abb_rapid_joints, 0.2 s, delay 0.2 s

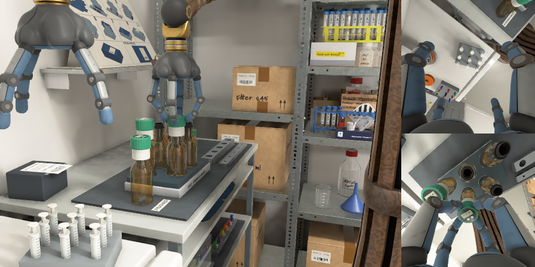R joints 19 76 -118 108 67 -68 -106, 495 36 216, 0 0 -100, -92 -39 0, 43, tips 0 -32 178, 31 -1 178, 0 31 178, -32 0 178. L joints 94 58 -102 121 56 -97 118, 476 451 291, 0 0 -100, -1 -100 0, 195, tips 0 110 179, 110 0 179, 0 -110 179, -110 0 179. Torso joints 674. Base. Camera -71 910 398, 48 -85 -22, -87 -49 1
T_ROB_R: MoveAbsJ [19.0,76.4,-118.4,107.9,66.8,-68.2,-105.9], vmax, fine, tool0;
T_ROB_R: g_MoveTo 43.5;
T_ROB_R: Set_thumb [0.0,-31.6,177.7];
T_ROB_R: Set_index [31.0,-0.7,178.4];
T_ROB_R: Set_middle [0.1,31.5,177.8];
T_ROB_R: Set_ring [-32.0,0.5,178.2];
T_ROB_L: MoveAbsJ [94.1,57.7,-102.0,121.4,56.4,-97.3,118.0], vmax, fine, tool0;
T_ROB_L: g_MoveTo 195.4;
T_ROB_L: Set_thumb [0.0,109.7,178.8];
T_ROB_L: Set_index [109.8,0.0,178.8];
T_ROB_L: Set_middle [0.0,-109.8,178.8];
T_ROB_L: Set_ring [-109.8,0.0,178.8];
Set_torso [673.7];
Set_base [0.0,0.0,0.0];

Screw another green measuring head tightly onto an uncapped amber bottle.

T_ROB_R: MoveAbsJ [22.6,69.2,-113.5,107.6,62.2,-75.4,-62.3], vmax, fine, tool0;
T_ROB_R: g_MoveTo 28.5;
T_ROB_R: Set_thumb [0.0,-12.9,168.3];
T_ROB_R: Set_index [2.1,-1.4,162.7];
T_ROB_R: Set_middle [0.0,5.0,163.7];
T_ROB_R: Set_ring [-3.3,0.0,162.7];
T_ROB_L: MoveAbsJ [94.0,57.8,-101.8,121.5,56.6,-97.4,118.1], vmax, fine, tool0;
Set_torso [672.5];
Set_base [0.1,0.0,0.0];
